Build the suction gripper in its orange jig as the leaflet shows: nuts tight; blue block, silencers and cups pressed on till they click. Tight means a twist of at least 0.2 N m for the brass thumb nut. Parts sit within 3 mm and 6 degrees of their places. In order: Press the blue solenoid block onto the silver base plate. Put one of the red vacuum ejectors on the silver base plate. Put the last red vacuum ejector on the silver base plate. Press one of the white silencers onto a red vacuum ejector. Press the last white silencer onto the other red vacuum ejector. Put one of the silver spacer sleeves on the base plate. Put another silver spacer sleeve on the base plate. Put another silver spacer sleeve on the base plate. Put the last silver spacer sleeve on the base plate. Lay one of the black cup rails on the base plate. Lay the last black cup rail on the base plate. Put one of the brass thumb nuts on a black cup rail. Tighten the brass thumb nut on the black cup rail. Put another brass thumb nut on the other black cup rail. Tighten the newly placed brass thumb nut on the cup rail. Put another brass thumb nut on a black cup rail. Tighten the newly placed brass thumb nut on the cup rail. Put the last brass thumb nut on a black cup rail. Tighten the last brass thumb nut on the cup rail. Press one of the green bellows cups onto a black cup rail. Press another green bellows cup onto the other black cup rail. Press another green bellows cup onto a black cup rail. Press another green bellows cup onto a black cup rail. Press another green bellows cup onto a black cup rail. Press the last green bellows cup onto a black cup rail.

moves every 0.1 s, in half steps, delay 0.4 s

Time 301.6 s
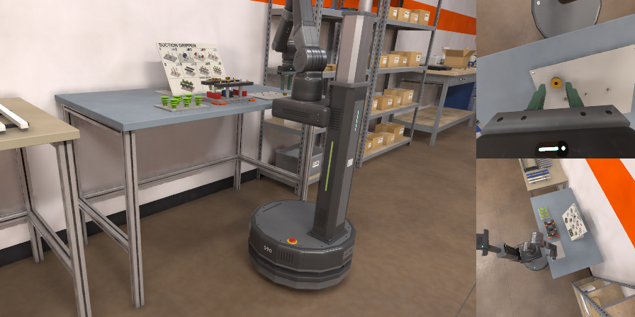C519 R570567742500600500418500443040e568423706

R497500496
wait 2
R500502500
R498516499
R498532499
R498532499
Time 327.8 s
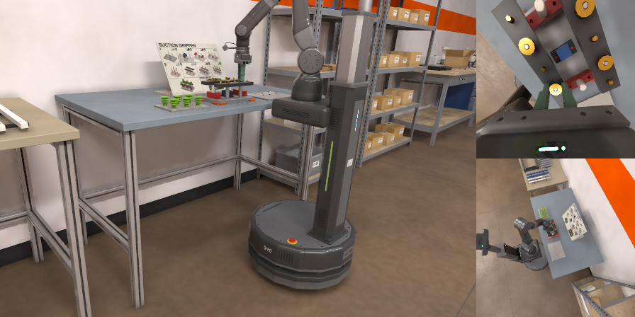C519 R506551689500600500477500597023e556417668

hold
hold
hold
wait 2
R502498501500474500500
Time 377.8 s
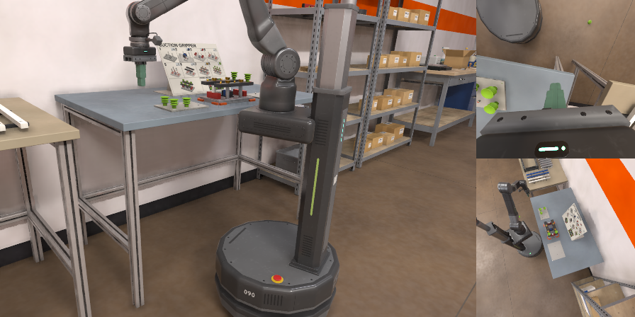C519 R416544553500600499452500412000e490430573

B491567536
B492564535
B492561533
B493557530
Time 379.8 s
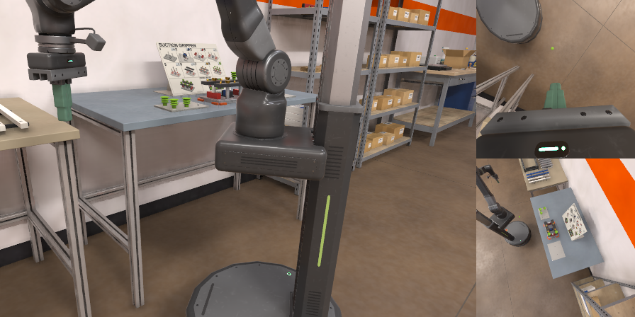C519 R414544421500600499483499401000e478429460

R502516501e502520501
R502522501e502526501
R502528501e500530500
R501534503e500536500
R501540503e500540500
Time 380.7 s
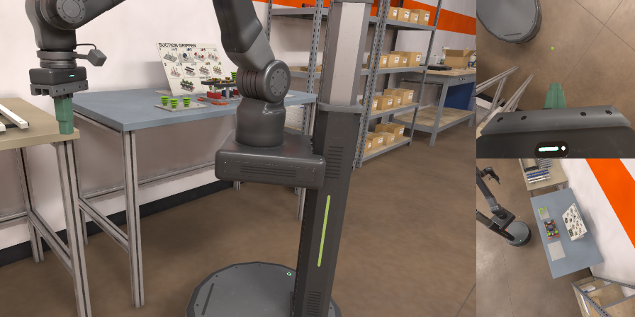C519 R414552421500600499483499401000e477437459

R503538504e502540501
R502536501e502540501
R500538500e500542500
R502540501e500542500
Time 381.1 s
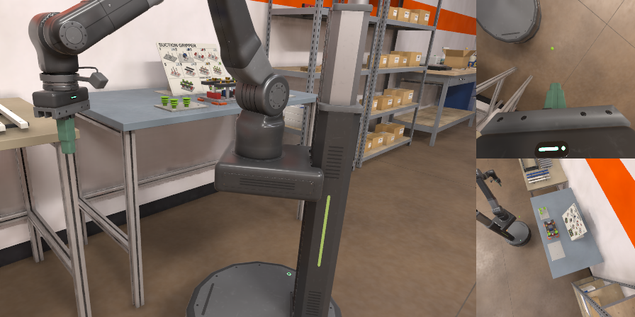C519 R414563421500600499483500401000e477447459

R501542503e498542499
R501538503e500540500
R502536501e500540500
R502536501e502540501
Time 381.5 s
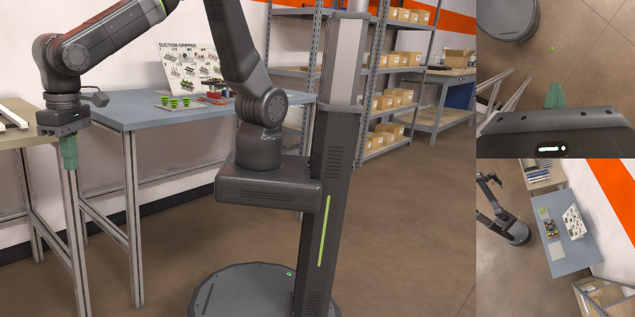C519 R414572421500600499483499401000e477456459

R502540501e500542500
R501540503e500542500
R501542503e498542499
R502542501e498542499
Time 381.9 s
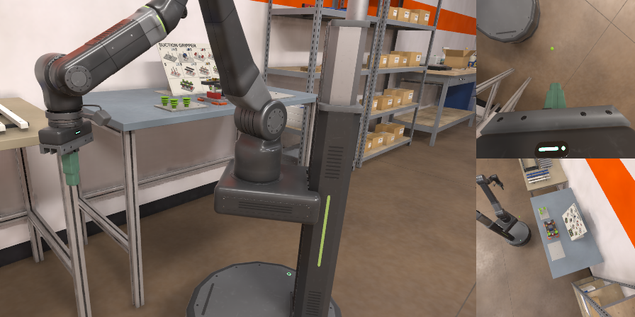C519 R414581421500600499483499401000e477465459

R502540501e500542500
R502538501e502542501
R501540503e500542500
R502540501e500542500
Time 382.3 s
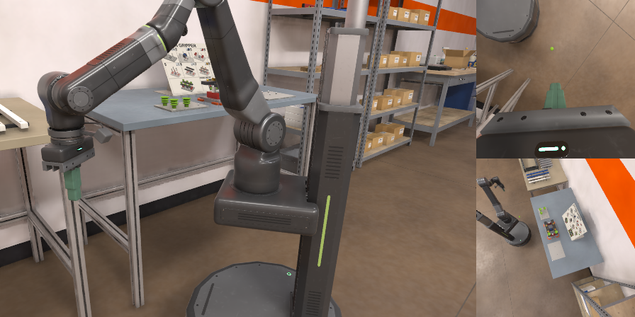C519 R414590421500600499483499401000e477474459

R502542501e498542499
R502540501e498542499
R501538503e500540500
R499536502e500540500
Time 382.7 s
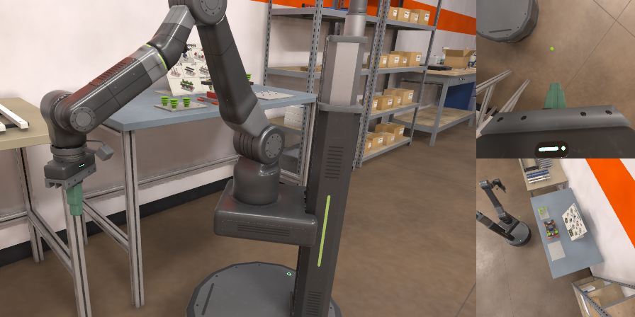C519 R414599421500600499483499401000e477483459

R500538500e500540500
R502538501e500540500
R502540501e500540500
R502540501e500540500
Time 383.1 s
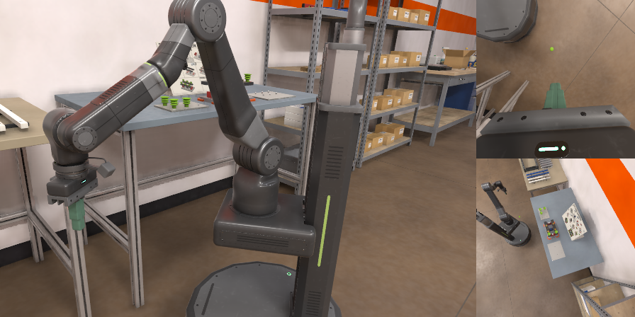C519 R414608421500600499483499401000e477492459

R502540501e500542500
R502538501e502542501
R501538503e500542500
R501540503e500542500
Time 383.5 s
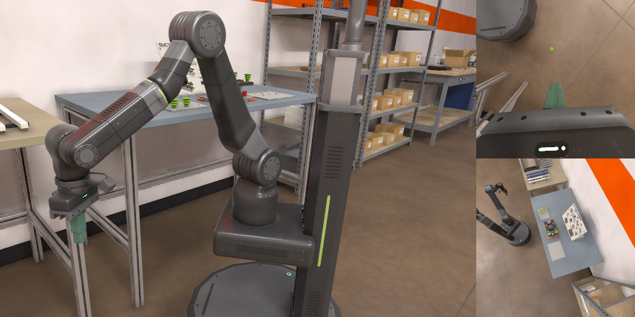C519 R414617421500600499483499401000e477501459

R502542501e498542499
R500540500e500542500
R500540500e500542500
R501540503e500542500
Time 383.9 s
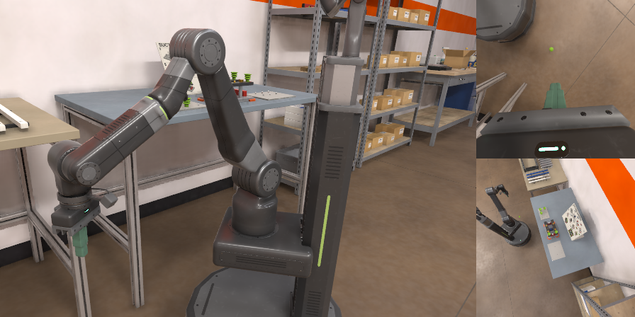C519 R414626421500600499483499401000e477510459

R502536501e502540501
R502532501e504538502
R502526501e504536504
R501520503e504526502
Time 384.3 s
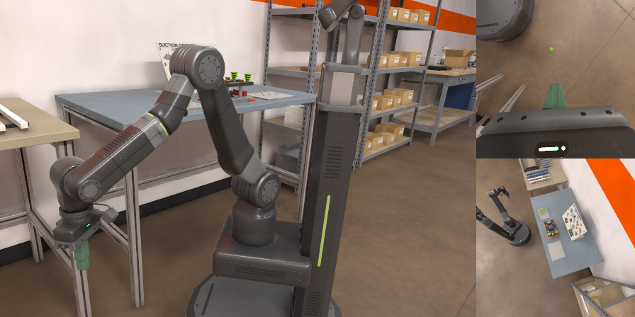C519 R414635421500600499483499401000e477519459

R500512500e500516500
R500506500
hold
hold
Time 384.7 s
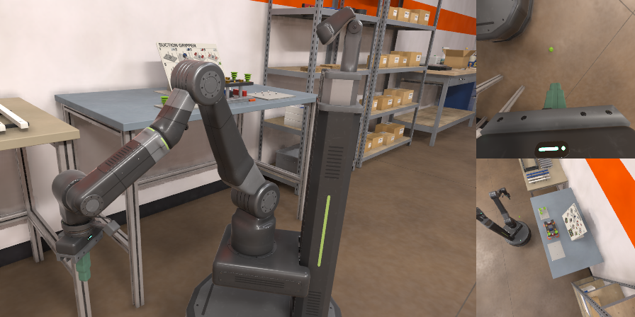C519 R414642421500600499483499401000e478527459

hold
R503514504499502497540
R504530504499504493540
R505550507498506486540
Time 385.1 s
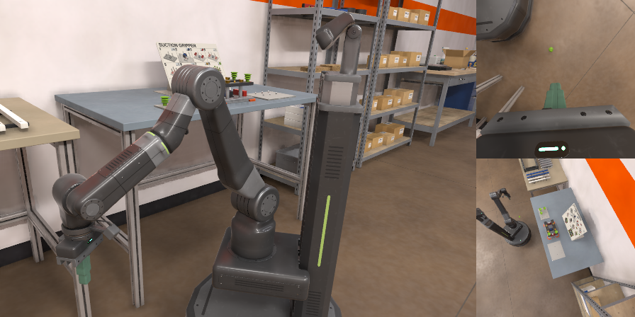C519 R414644421500600499483499401000e478529460

R508568511495508482540
R510588512495510478540
R512598512493512474533
R512602512492514471500
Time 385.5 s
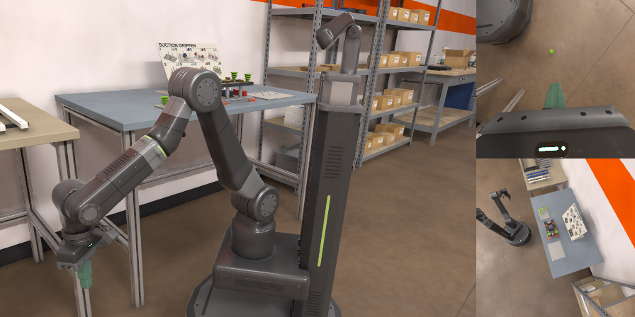C519 R415649422504600499481500402000e476531458

R512602512492514471500
R510604512491512473500
R509604513488512474500
R510602512488512474500
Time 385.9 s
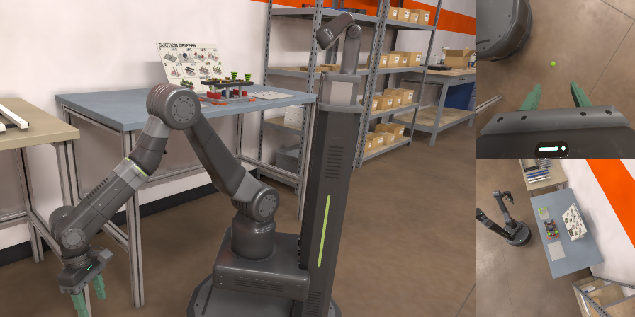C519 R417668424522597494473500404058e463540454

R510600512488514474500
R510600512488514474500
R510600512488514474500
R510600512487512476500
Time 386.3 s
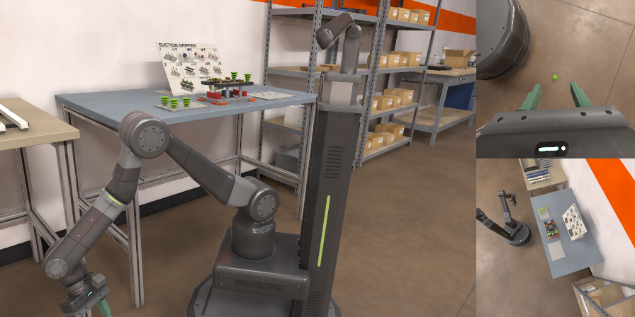C519 R419691427540590484464500407058e446557450

R508600511486512475500
R506596510485512477500
R506588510487512480500
R505576507490510484500
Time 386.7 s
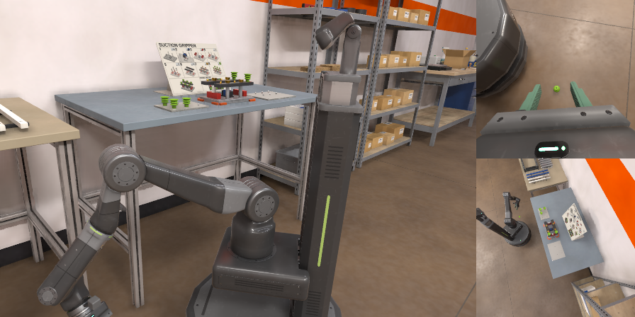C519 R421714429555579472455500411058e431580451

R504564504494506490500
R502552501
R500540500
R500526500
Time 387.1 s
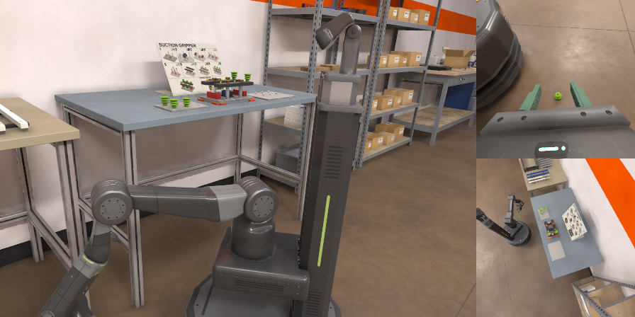C519 R422734431564565460447500415058e421606456

R500516500
R500508500
R499504502
hold
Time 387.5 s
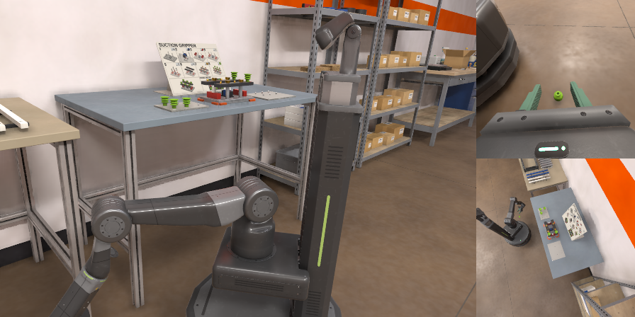C519 R423745431566562458446500416058e419620457

R502498501
hold
hold
R500500500
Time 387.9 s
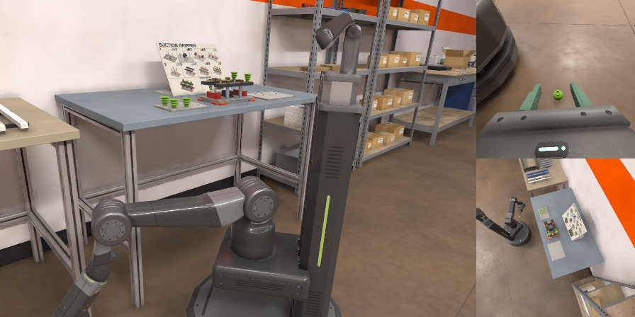C519 R423747431566563458446500416058e419623458

R500508500e498512504
R500524500e499528502
R502540501e499544502
R500542500e499546502
R500540500e499544502
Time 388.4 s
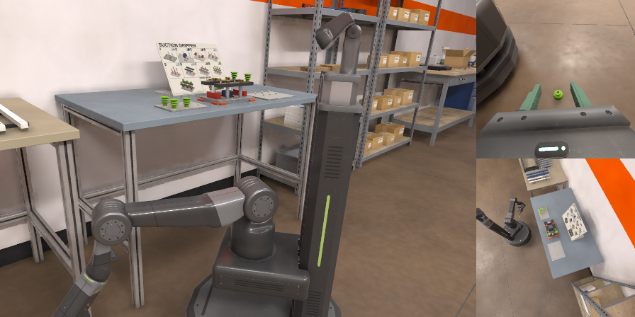C519 R423747431566563458446500416058e419623457

R500532500e499534502
R500534500e499536502
R500532500e499534502
R500520500e499522502
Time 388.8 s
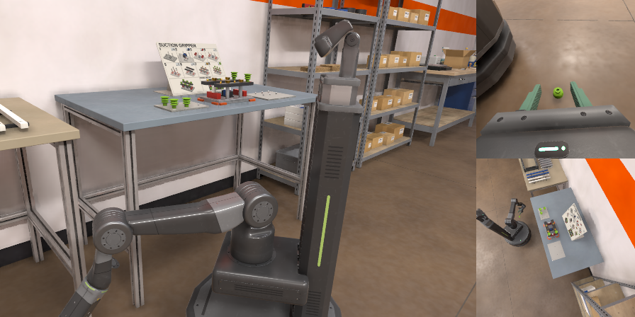C519 R423755431566562458446500416058e419631458

R500504500
hold
hold
hold
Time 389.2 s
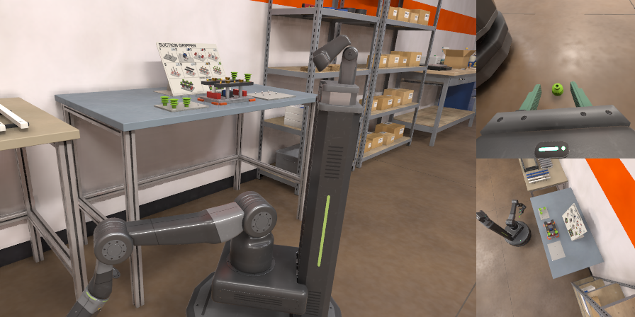C519 R423763431566563458446500416058e419638458

hold
R506512496498502499500
R511528492
R516540490
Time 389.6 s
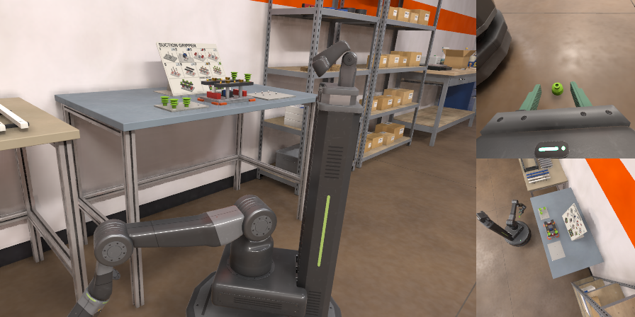C519 R423763431566563458446500416058e419639457

R517546488
R520550487
R520552487
R520552487
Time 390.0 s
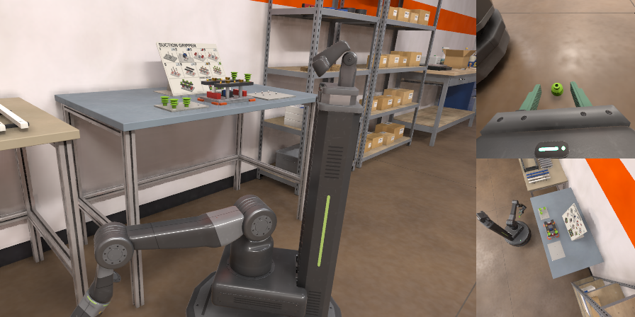C519 R424766430566562457445500416058e420642457

R517548488
R513534493
R507518495
R502506496
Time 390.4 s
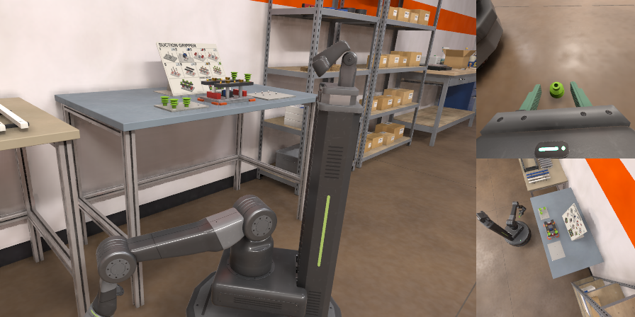C519 R428777428566562457445500416058e422652455

hold
R500500500
hold
hold
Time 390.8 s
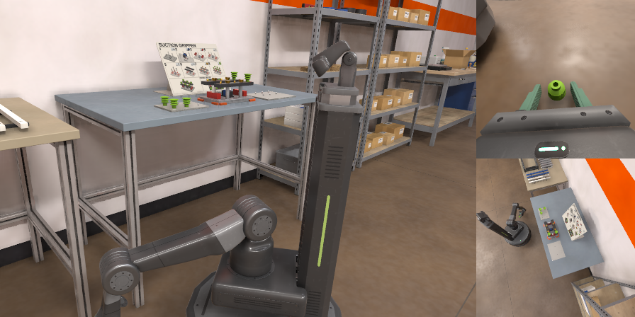C519 R431785426566562457445500416058e424660453

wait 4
R498498499500500500470
hold
R500498500
hold
hold
R500498500500500500492
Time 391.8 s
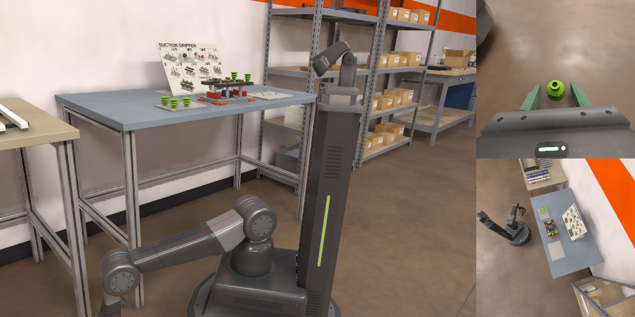C519 R431785426566562457445500416058e424660453

hold
hold
hold
hold
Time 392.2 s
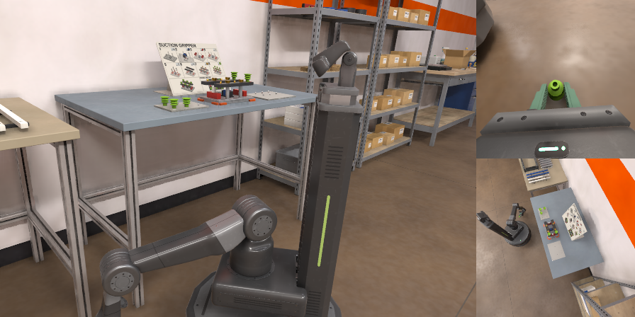C519 R431785426566562457445500416032e424660453

R500488500500500500495
R502476501
R500458500
R497442501501500503500
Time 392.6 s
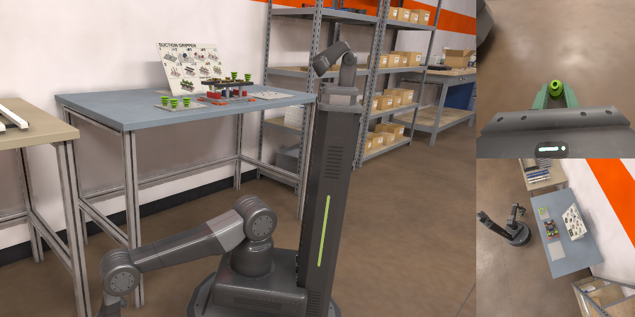C519 R431785426566562457445500416028e424660453

R491422504506502510500
R486410511512506517500
R480404513514508521500
R477404515517510524500
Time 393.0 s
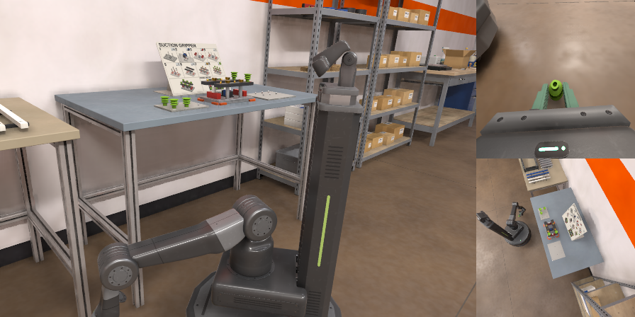C519 R431779426565562457445500417027e423655453

R473404518522512529500
R472404520523512529500
R471404522526512529500
R469404522530514530500
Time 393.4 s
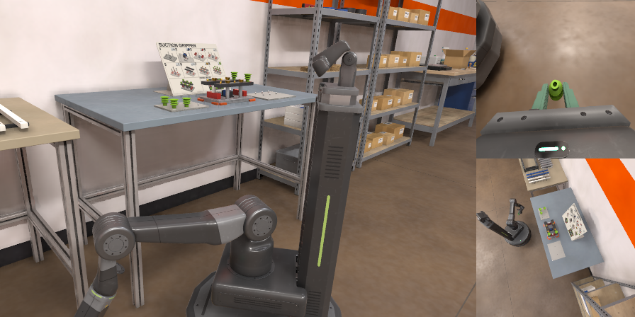C519 R427760428554574460441500419027e422630452

R466402523530514533500
R465402525532514534500
R466402528535516533500
R465400530536516531500
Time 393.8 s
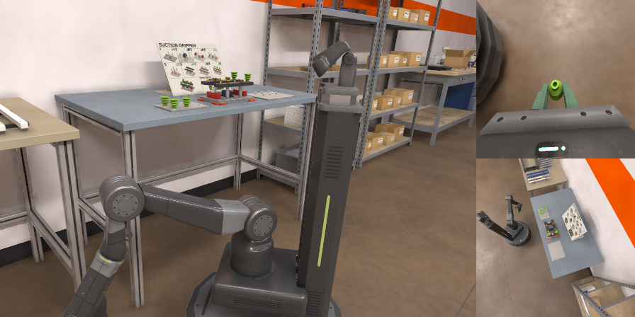C519 R421739433533590471433500426027e430600451

R463400529538516532500
R464400527539516530500
R466398528539516529500
R467396530538516528500
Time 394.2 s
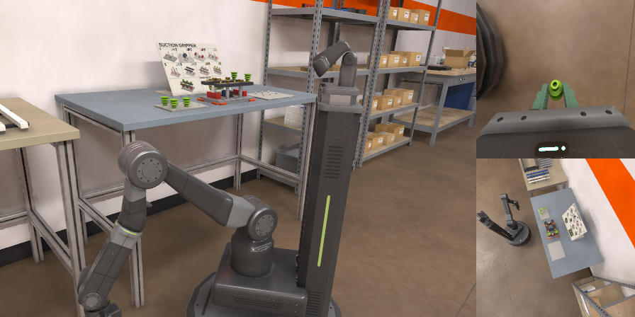C519 R413718438507599492425500434027e445577450

R470394530539514526500
R471394528538514523500
R471394526536514522500
R474394525535514520500
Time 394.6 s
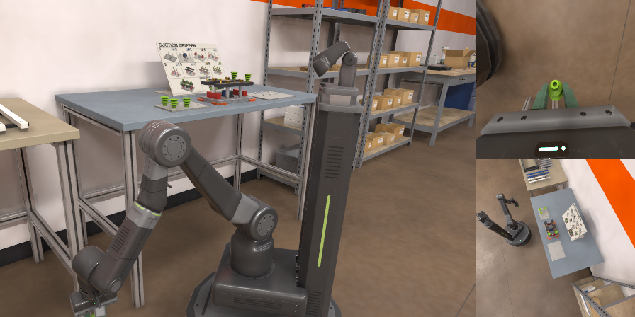C519 R406696445487597520418500443027e459563451

R479394523532512516500
R481394520530512515500
R485400517525510512500
R487414513521508508500
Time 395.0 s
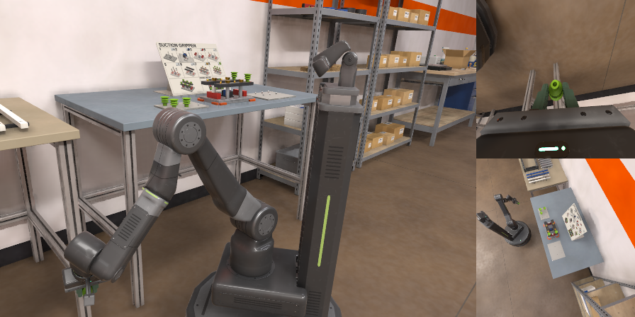C519 R400673450475585545413500451027e467555453

R492432507
R498452504
R501470503502500501500
R500484500
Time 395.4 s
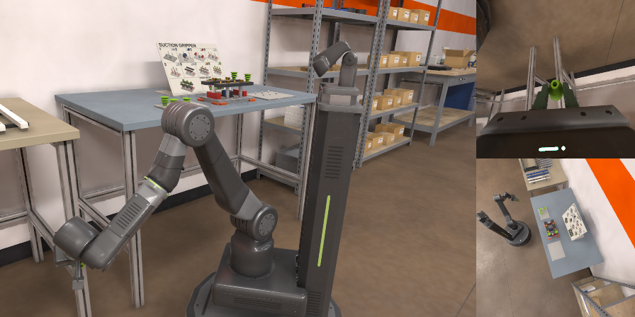C519 R397652454471572563409500458027e472551455

R500492500
hold
hold
hold
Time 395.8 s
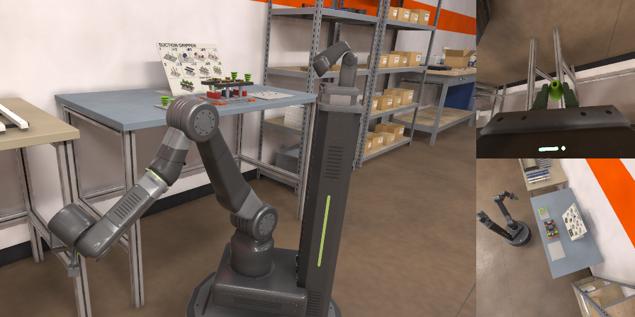C519 R396643455471570565409500459027e475548458

hold
R502492501e498494499
R502486501e500486500
R500480500e498480499
R500474500e498474499
R502466501e500468500
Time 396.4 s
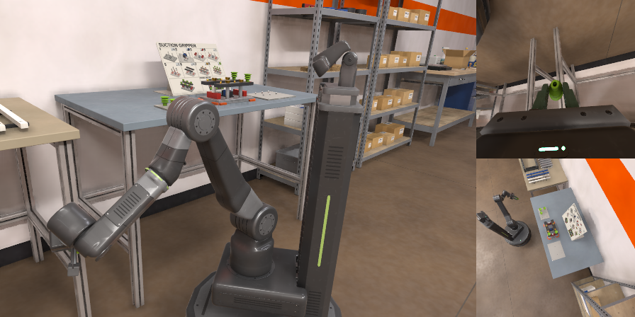C519 R396642455471570566409500459027e475548458

R502460501e500462500
R502456501e500458500
R502450501e502456501
R501448503e503456504
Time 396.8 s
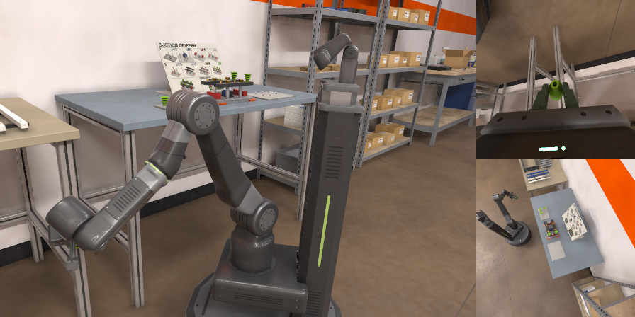C519 R396637455471570566409500459027e475544457

R499450502e501458503
R500458500e500460500
R502460501e498460499
R502460501e500458500
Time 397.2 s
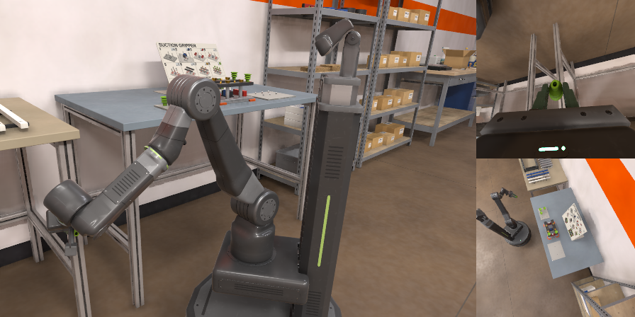C519 R396627455471570565409500459027e475535458

R502458501e500458500
R502456501e500458500
R502456501e500458500
R501458503e500458500
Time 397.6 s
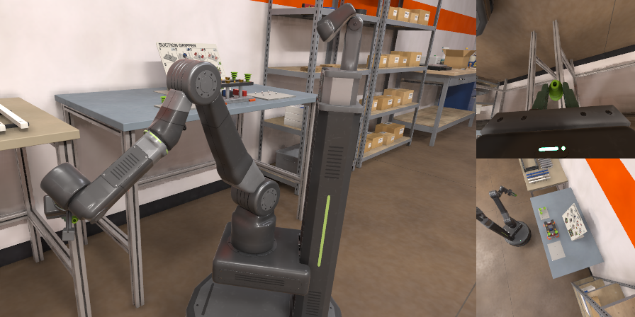C519 R396618455471570565409500459027e475526458

R501456503e500458500
R502458501e500458500
R502456501e500458500
R502456501e500458500
